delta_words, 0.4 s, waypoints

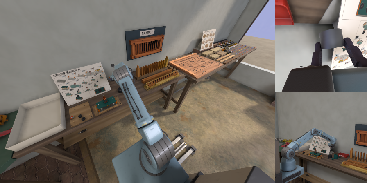R -253 561 804, -63 69 35, -48 0 -88, 48. Base. Camera 686, 0 70 72, 100 0 0

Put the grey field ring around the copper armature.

R right 6 up 54 near 100 tipnear 1 ccw 11 tipright 2 close 6
